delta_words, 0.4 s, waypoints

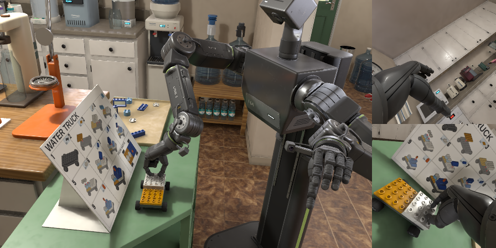R -72 627 832, 0 100 0, -100 0 5, 8, tips 13 25 103, 14 54 104, 5 36 60, -8 33 54, -18 33 49. L 233 353 427, -37 50 -78, 21 87 45, 81, tips 13 10 103, 18 -89 104, 3 -90 105, -11 -90 102, -24 -88 86. Base. Camera 690, 2 47 88, 100 -4 0

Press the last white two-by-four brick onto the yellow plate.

R right 1 up 30 tipaway 0 open 18t500488501i499511501m500500502r500500501l500500500 L right 1 up 1t500500500i500500500m500500500r500500500 B500500500
